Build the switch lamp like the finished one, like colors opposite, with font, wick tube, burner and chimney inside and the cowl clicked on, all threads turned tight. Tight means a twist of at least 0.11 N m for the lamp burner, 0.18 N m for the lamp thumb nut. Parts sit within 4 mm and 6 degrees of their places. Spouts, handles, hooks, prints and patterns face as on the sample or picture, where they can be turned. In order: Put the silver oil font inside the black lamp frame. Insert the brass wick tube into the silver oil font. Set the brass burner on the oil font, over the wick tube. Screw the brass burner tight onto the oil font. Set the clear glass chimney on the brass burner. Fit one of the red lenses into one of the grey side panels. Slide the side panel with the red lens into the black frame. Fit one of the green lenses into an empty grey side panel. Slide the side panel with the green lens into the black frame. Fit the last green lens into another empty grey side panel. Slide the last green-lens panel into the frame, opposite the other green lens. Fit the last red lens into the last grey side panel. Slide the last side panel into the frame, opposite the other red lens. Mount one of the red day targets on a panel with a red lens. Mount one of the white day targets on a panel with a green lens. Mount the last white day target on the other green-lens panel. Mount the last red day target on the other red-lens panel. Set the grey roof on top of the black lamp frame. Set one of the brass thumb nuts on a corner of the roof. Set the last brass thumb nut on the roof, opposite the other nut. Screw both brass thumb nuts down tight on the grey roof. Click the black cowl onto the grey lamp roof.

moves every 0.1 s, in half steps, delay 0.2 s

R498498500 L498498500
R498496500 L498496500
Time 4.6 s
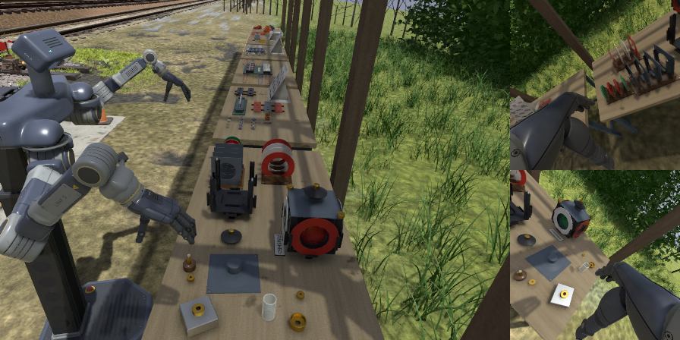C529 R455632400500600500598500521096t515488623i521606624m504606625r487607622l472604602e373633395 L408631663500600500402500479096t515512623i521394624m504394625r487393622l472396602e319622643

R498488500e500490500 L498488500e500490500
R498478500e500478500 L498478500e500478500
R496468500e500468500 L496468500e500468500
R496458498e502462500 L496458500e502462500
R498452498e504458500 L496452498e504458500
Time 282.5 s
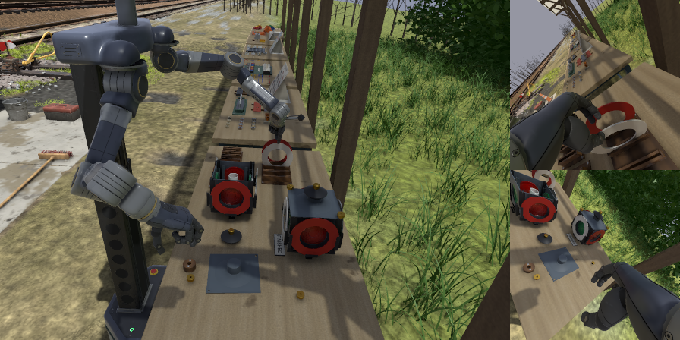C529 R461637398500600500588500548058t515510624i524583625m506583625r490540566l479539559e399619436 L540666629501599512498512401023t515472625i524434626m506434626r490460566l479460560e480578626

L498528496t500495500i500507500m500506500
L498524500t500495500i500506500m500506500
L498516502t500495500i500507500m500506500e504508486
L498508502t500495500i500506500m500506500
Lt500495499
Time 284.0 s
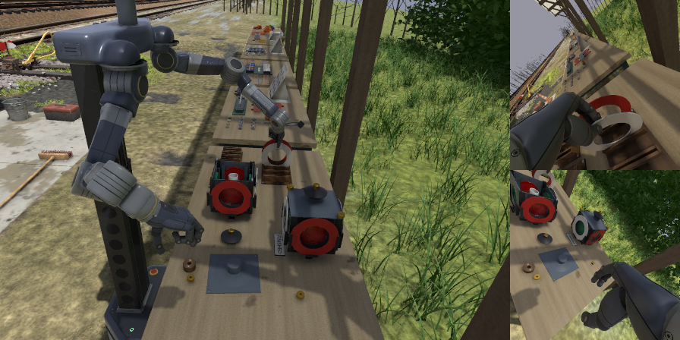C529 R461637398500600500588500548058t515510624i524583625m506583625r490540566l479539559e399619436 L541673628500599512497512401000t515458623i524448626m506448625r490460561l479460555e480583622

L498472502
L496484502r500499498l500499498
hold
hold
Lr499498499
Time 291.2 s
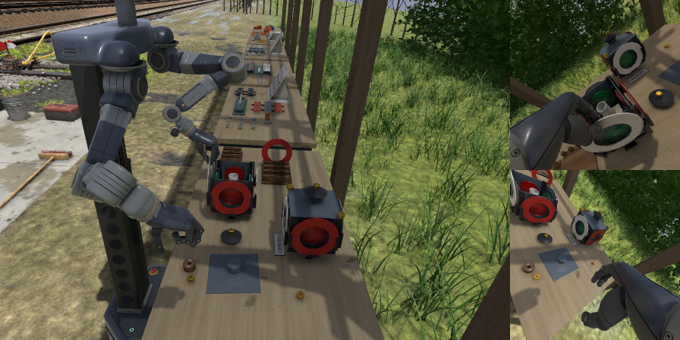C529 R461637398500600500588500548058t515510624i524583625m506583625r490540566l479539559e399619436 L464655541516599500401516502000t515458623i524448626m506448625r490457556l478459551e485571577

L498530502e500542516
L498526504e498536514
L498520502e498528512
L498514502e496522508
L498508502e500510506
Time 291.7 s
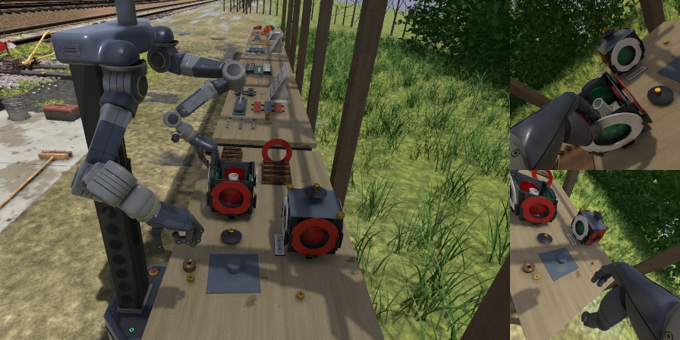C529 R462637398500600500588500548058t515510624i524583625m506583625r490540566l479539559e399619436 L464661542516599500401515502000t515458623i524448626m506448625r490457556l478459551e485579579

L498502502498500500500e500504504
hold
hold
L496500502t507459474i492526485m498522485
L492498502t502484494i497509496m499508496
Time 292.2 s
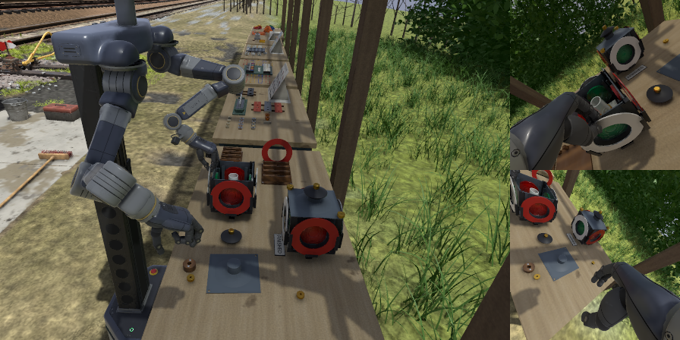C529 R461637398500600500588500548058t515510624i524583625m506583625r490540566l479539559e399619436 L464663541516599499401516502000t515458623i524448626m506448625r490457556l478459551e485582581

Lt500501500i500499500m500499500
Lt500502500i500498500m500498500
Lt500503499i500497500m500497500
Lt500503499i500496499m500497499
Lt500508500i500492499m500491499r500500503l500500503
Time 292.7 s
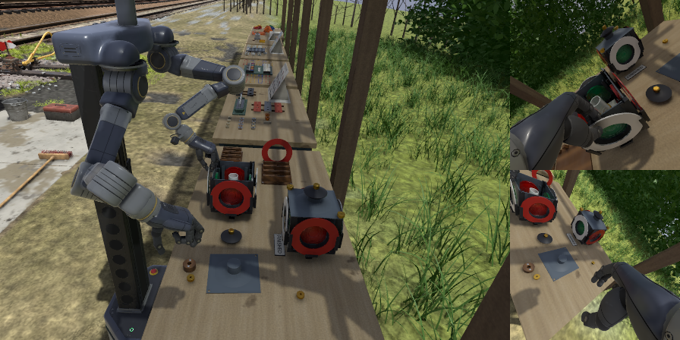C529 R462637398500600500588500548058t515510624i524583625m506583625r490540566l479539559e399619436 L463663541515599499401515502001t515462624i524445626m506445626r490457556l478459551e485583581

Lt500506501m500490500r500501504l500501503
Li500496500m500491500r500502507l501502506
Li500497501m500492502r500501504
Lr500499504l500500503
Lm501494502r500500502l500500502
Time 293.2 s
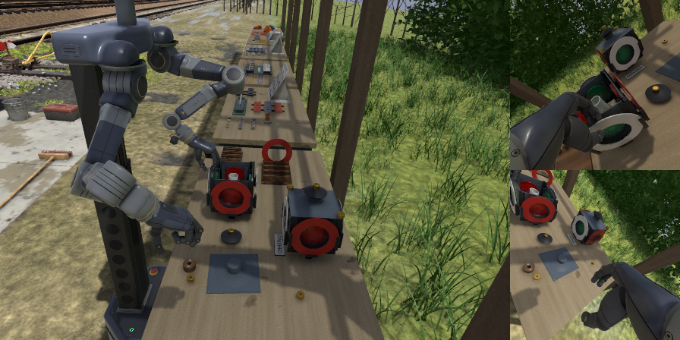C529 R461637398500600500588500548058t515510624i524583625m506583625r490540566l479539559e399619436 L463663541515599499401515502015t515468624i524439625m506438623r490459561l478460556e485583581

Lm501494502r500500502l500500502
hold
Lm501494503r500501501
Li500498501m501493503r500501501
L504496502t500504500i500494500m501489503
L504476502i500493500m500488503
L506452504500498498500t500503500i500493500m500487503
L508446514500494500500i500498500m500499500e512464522
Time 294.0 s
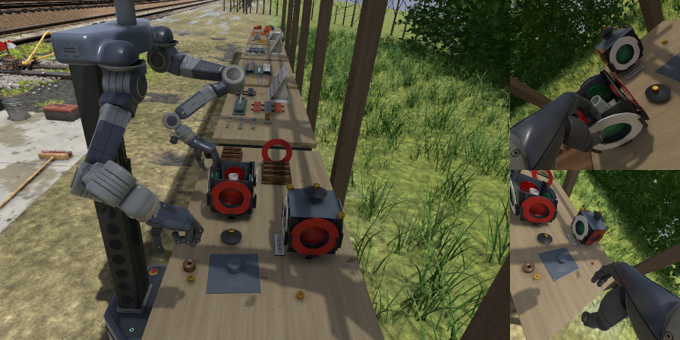C529 R461637398500600500588500548058t515510624i524583625m506583625r490540566l479539559e399619436 L463662541515599499401515502020t515470624i524436625m507434625r490460566l478461559e485582581

L515450528500488500500i500502500m500506499e509464532
L533472551500480500500m500508498e511468558
L549492569498472500500e508472580
L558502581498464502500e502474594
L564504587498462502500e492474596
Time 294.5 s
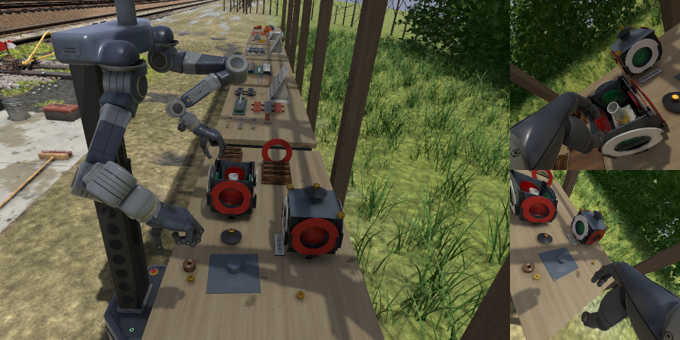C529 R461637398500600500588500548058t515510624i524583625m506583625r490540566l479539559e399619436 L469652549515599501402515490024t515472624i524434625m507432626r490460566l478461559e487574589

L564506587500462500500e490472596
L564506585500462500500e478490598
L562504585500462502500e468500601
L562504587498462502500e464494591
L564506589498462500500
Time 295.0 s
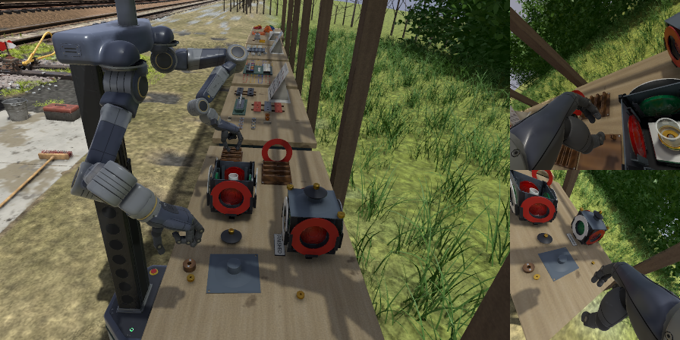C529 R462637398500600500588500548058t515510624i524583625m506583625r490540566l479539559e399619436 L487653572513599505411514456024t515472624i524434625m507434625r490460566l478461559e485568616

L566506587498462500500e461504571
L566502587500462500500e461510563
L564504587500462500500e467508547
L564504587498460500500e477498530
L562506587498462502500e484498520
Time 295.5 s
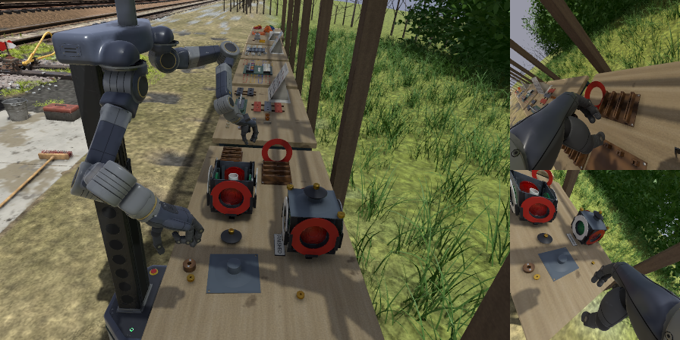C529 R461637398500600500588500548058t515510624i524583625m506583625r490540566l479539559e399619436 L505654596509599508432512427023t515472624i524434625m507434625r490460566l478461559e474568638

L564504587500462502500e488502516
L564504587500462500500e492510510
L564504585498462500500e498514502
L564504585498462500500e504516494
L562504585500462500500e510518484
